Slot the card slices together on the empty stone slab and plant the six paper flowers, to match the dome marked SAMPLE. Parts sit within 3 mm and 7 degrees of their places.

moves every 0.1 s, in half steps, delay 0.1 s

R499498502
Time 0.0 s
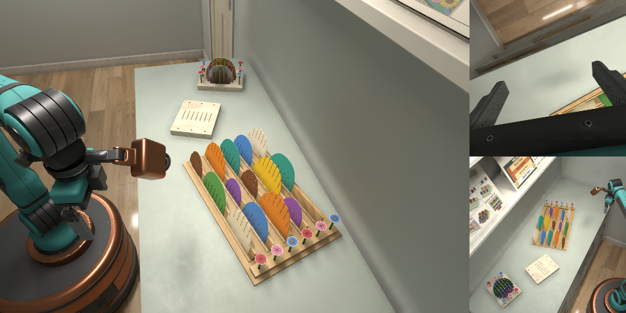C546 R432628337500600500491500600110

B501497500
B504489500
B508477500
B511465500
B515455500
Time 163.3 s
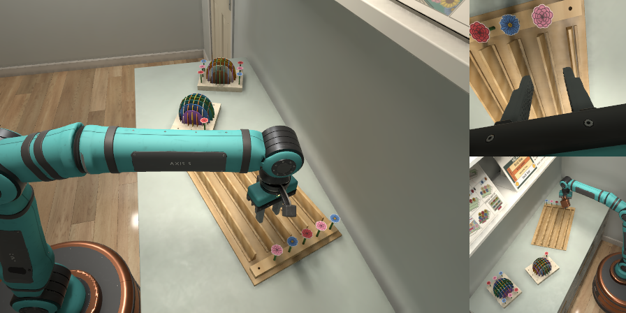C546 R527661355499600501413500450040

R526554440
R512546466
R503526487
R499510496
hold
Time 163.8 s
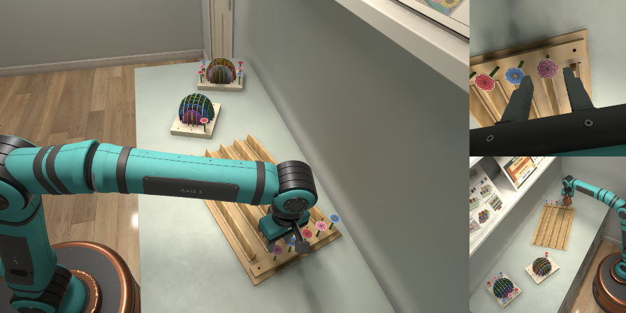C546 R532670342500600500413500451040

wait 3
R499498502
hold
hold
R499518502
R498536501
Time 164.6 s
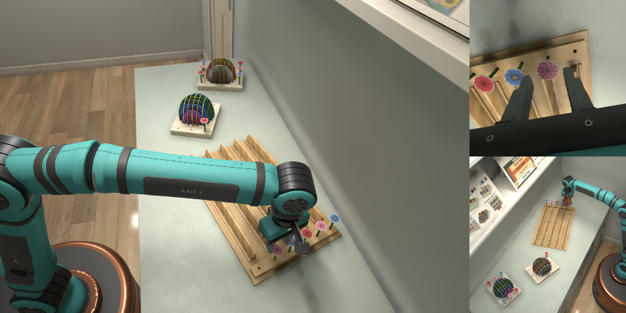C546 R532670342500600500413500451040

R498546501
R498542501
R496528501
R498518501
R498506501
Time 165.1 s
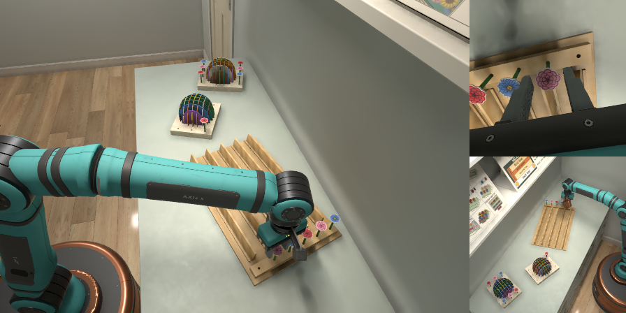C546 R532678342500600500413500451040

hold
hold
R498498501500500500497
hold
R498498501500500500497
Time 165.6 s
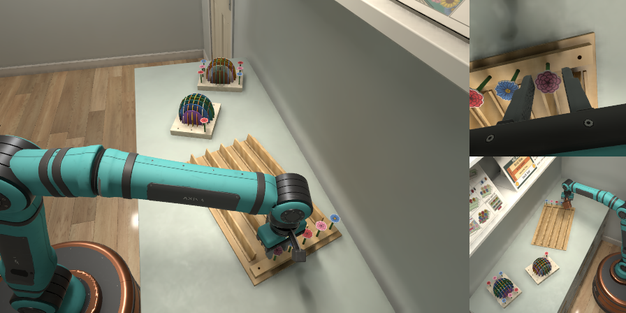C546 R532679342500600500413500451037

hold
R498496501500500500497
hold
R498498501500500500497
R498498501
hold
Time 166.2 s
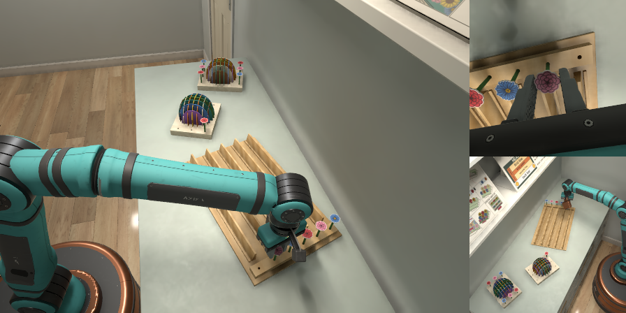C546 R532679343500600500413500451030

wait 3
R498482501
R498462501
R494426508500502500500
R487400520500504500500
R471394549500508500500
R457406580500512500500
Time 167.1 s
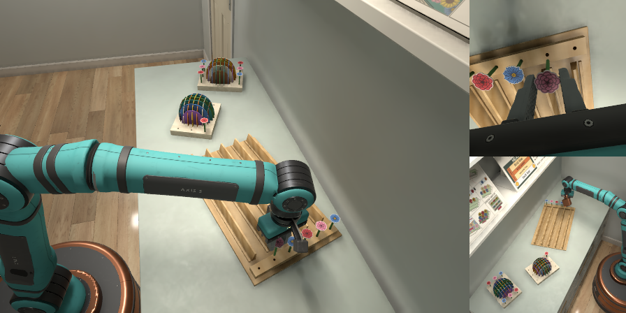C546 R531668344500600500412500452030

R441432606500514500500
R433454623500516500500
R429474630500516500500
R427486633500518500500
R427496633502518499500
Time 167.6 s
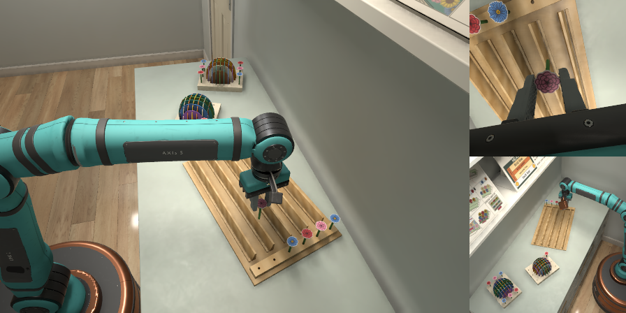C546 R520657366500600500408500461030

R427500633502518499500
R427502633502518499500
R427502631502518499500
R427504631502520499500
R427504631502520501500
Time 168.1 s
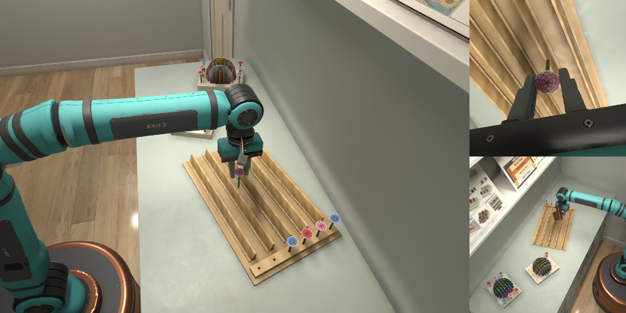C546 R506657392500600499404500474030

R427502633502520501500
R427502633502518501500
R427502633502518499500
R427504633502518499500
R429504632502520499500
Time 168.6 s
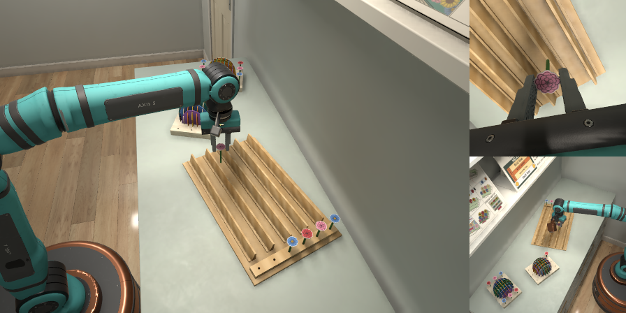C546 R491658419500600500401500487030

R429504632502520499500
R429502632502520501500
R427502633502518501500
R427502633502518501500
R427504633502516499500
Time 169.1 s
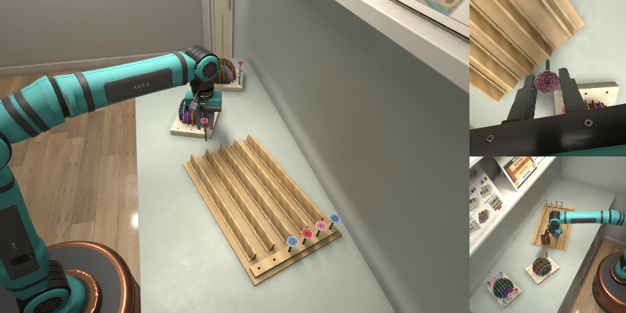C546 R477659446500600500400500501030

R429510630500516500500
R430518628502516499500
R437534614502514499500
R448550594502512501500
R464552561
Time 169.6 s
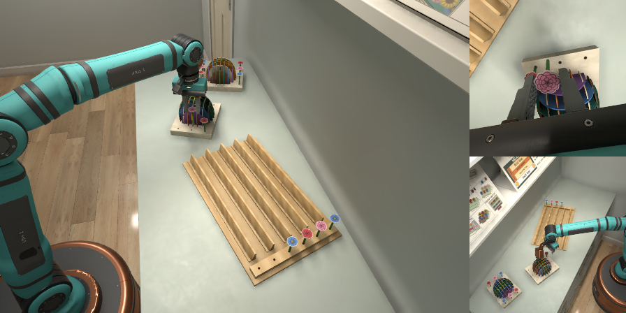C546 R464663471500600500401501512030

R481544532
R491528513502502499500
hold
hold
hold
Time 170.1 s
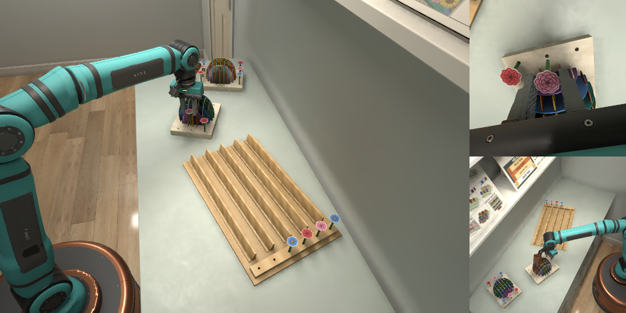C546 R461670477500600500401500514030

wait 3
R499496496
hold
hold
R499508496
R501518496
R501524496
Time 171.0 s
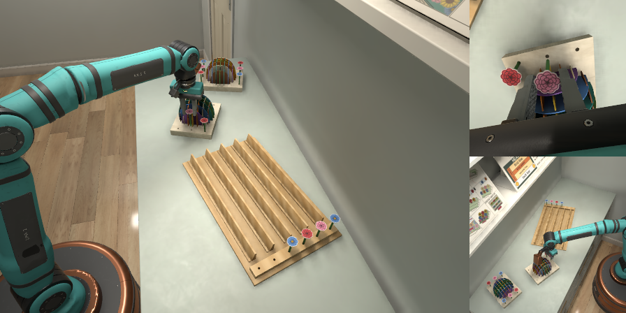C546 R461671477500600500401500514030

R499522496
R497516497
R498512499
R498514499
R499516498
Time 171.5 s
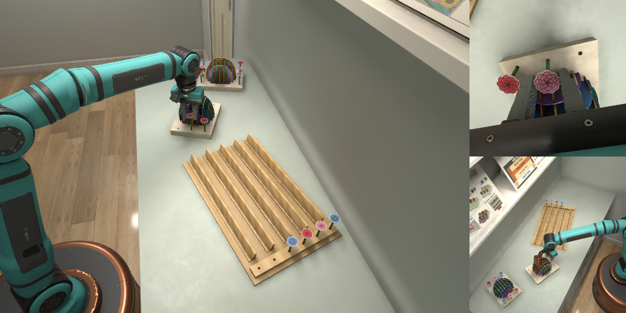C546 R461675477500600500401500514030

R499520498
R499520498
R498514499
hold
hold
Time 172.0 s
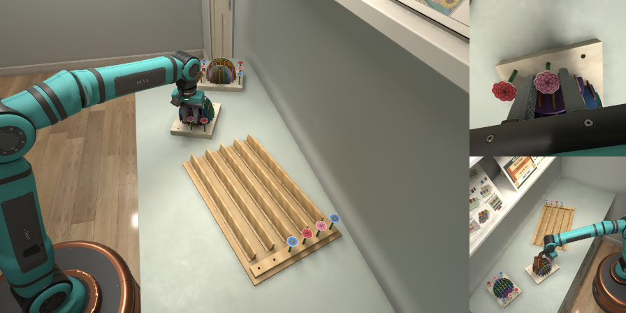C546 R461679477500600500401500514030

hold
R499500498500500500507
hold
hold
R497496497
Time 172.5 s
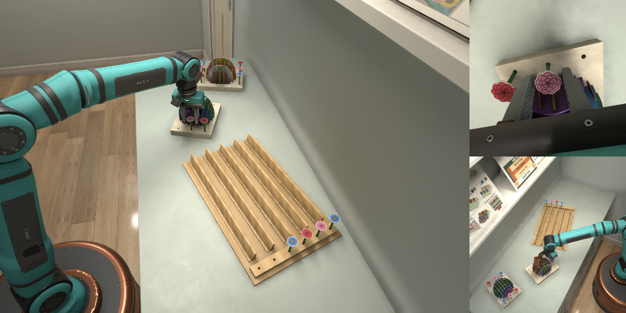C546 R461679477500600500401500514037

hold
hold
hold
hold
hold
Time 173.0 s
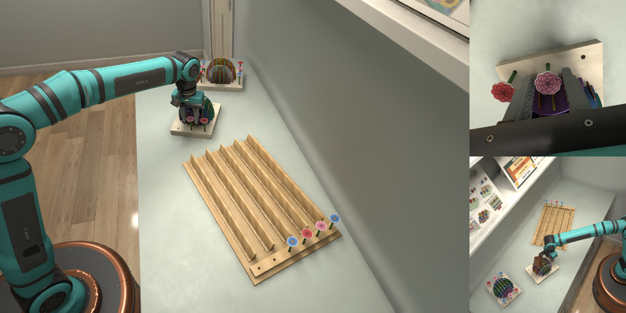C546 R461679477500600500401500514037

R499480498
R499460498
R502424493500498500500
R508398481500494500500
R527396452500484500500
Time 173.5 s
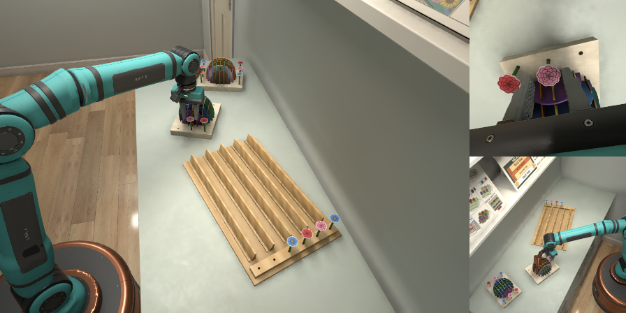C546 R461673477500600500401500514037

R549412419500476500503
R567442392500468500500
R575466377500464500500
R578480372500462500500
R580488372500460500500
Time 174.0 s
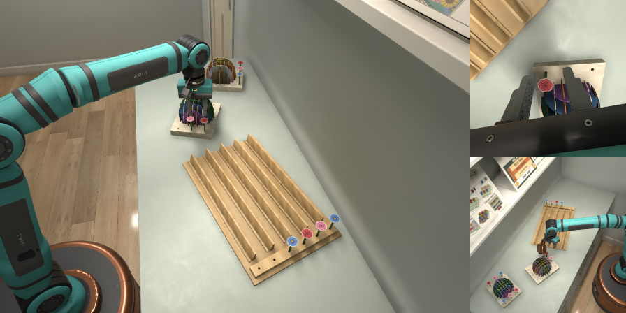C546 R472659459500600501400500495040

R582492369500460500500
R582494369499460498500
R581494367498458499500
R580492370498458499500
R582492369498456499500
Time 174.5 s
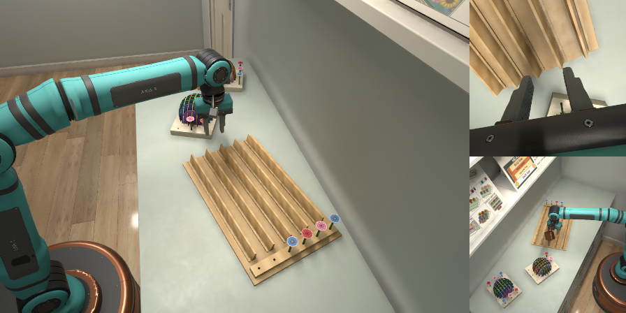C546 R489657434500600501405500467040

R582492369498456499500
R582494369498456499500
R582494369498456501500
R582494369498456501500
R582492369500456500500
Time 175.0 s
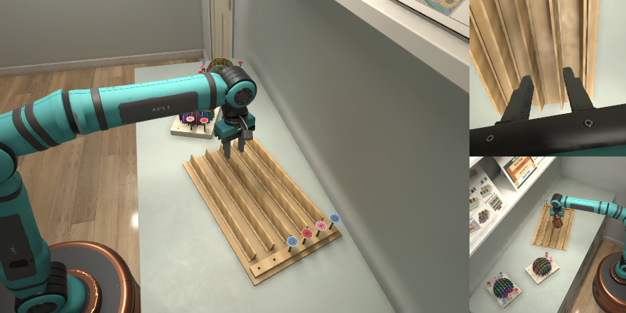C546 R505656408499600501420500440040

R582494369499458498500
R582494369499458498500
R582494369498458499500
R582496369498458499500
R582500369498460499500
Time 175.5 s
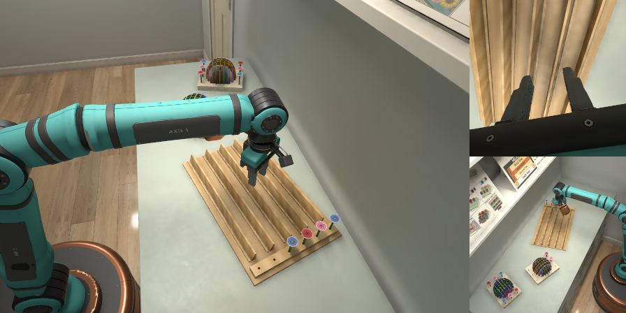C546 R521655382499600501441501419040

R582506369498462499500
R580520372498462499500
R578534378498464499500
R566556396498470499500
R551570418498478499500
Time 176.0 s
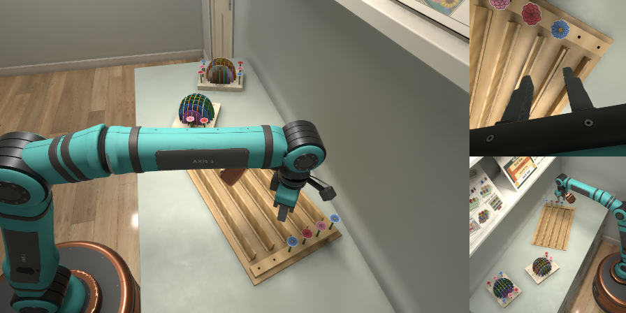C546 R538659357500600501465501406040

R530568449
R516554473
R506530490500498500500
hold
R498504501
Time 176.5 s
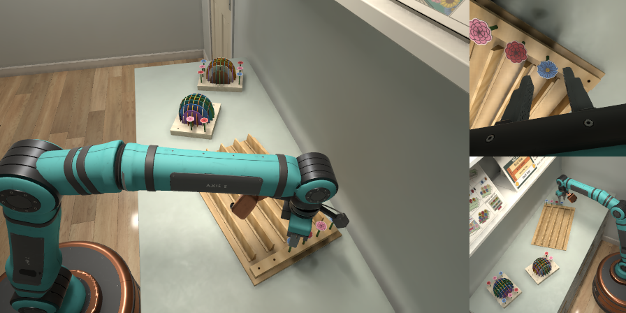C546 R543670348500600500473500404040

hold
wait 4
R499496502
hold
hold
R498518501
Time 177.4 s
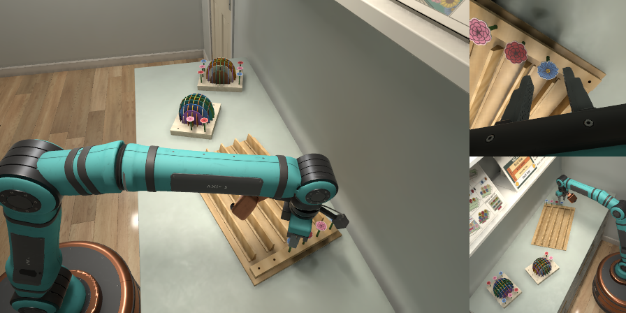C546 R543670348500600500473500404040

R496536501
R496548501
R496542501
R498528501
R498516501
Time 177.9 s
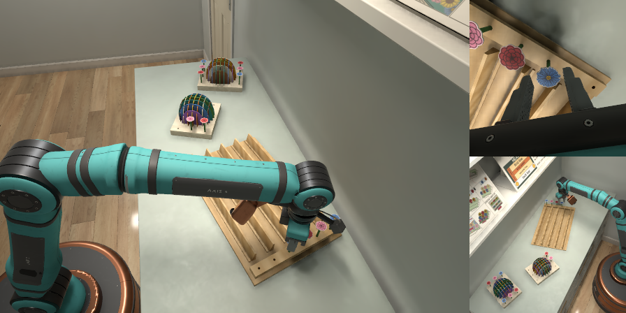C546 R543677349500600500473500404040

hold
hold
R498498501
R498498501499498498497
R498498501499498498496
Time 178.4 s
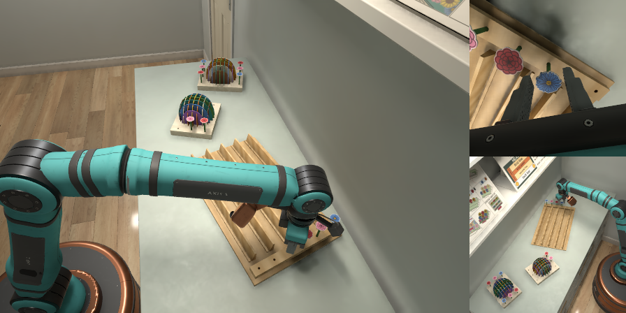C546 R543679349500600500473500404040

hold
R498496501500500500497
hold
R500498500500502500497
hold
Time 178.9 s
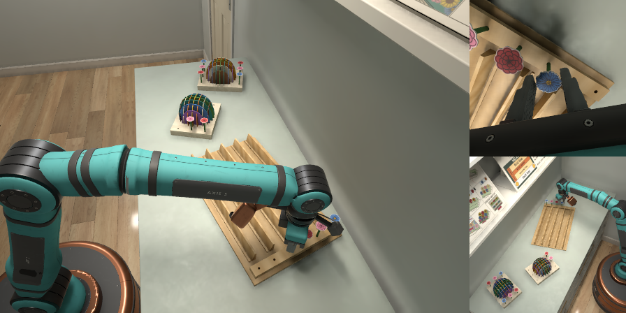C546 R543679349500600500473500404033

R498498501500500500497
hold
hold
R498496501500500500496
R498496499500500500509
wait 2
R498498501
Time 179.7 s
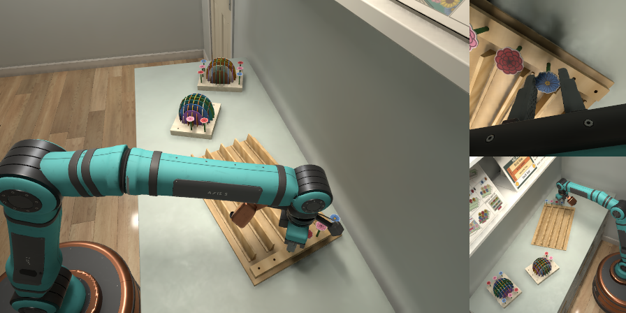C546 R543679349500600500473500404029

hold
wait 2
R498482501
R498462501
R493428506500502500500
R486402516
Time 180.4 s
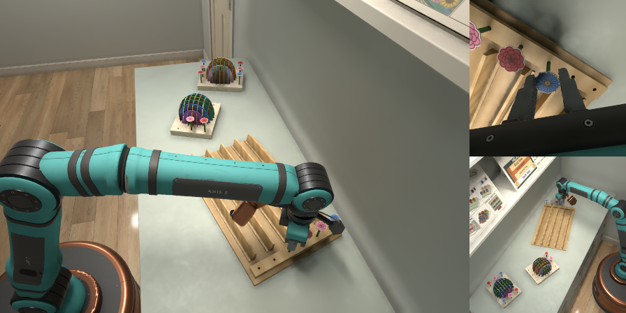C546 R543676349500600500473500404029

R466396542500506500500
R446406570500510500500
R428430595500514500500
R417452611500516500500
R413472616500516500500
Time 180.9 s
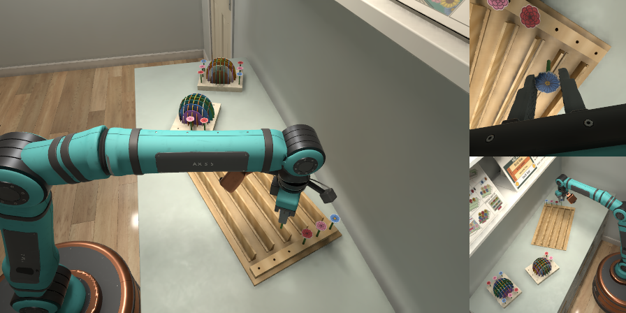C546 R535659360500600500467500406029

R411486618500516500500
R411494618502516499500
R411498618502516499500
R409500619502516501500
R409502619502516501500
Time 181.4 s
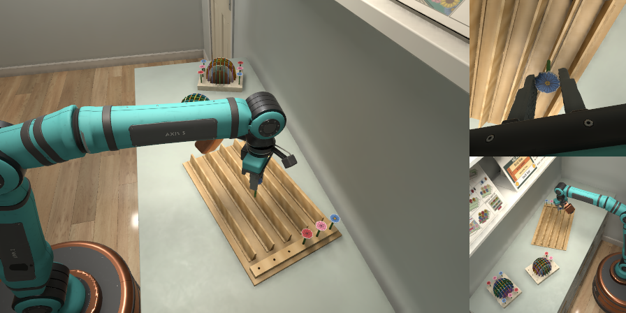C546 R517656384501600499456500410029

R409502619502518501500
R411504618502518499500
R409502619502518499500
R409502619500518500500
R409502619501518502500
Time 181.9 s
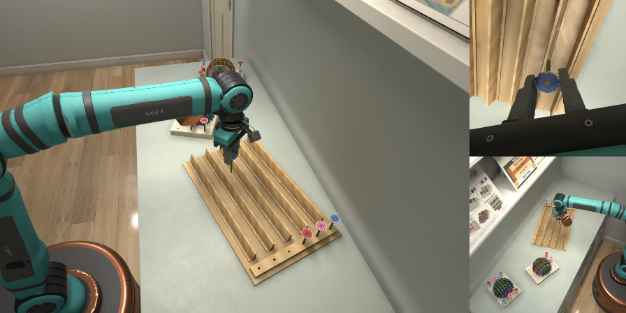C546 R500657408501600499446500416029

R411502618502518501500
R411502616502518501500
R411502616502518501500
R409502617502518501500
R409502619502516499500
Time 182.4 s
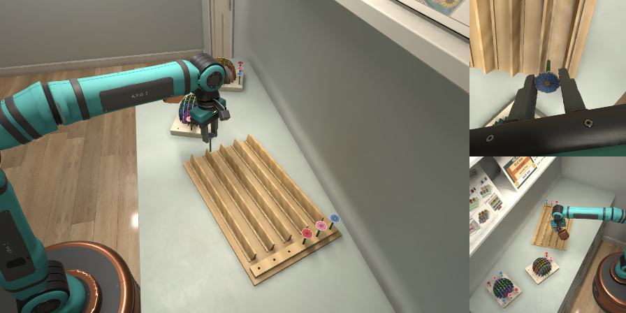C546 R482658432500600499435499424029

R409502619502516499500
R411502618502516499500
R411502618502516501500
R411504618502516501500
R411510618502516501500
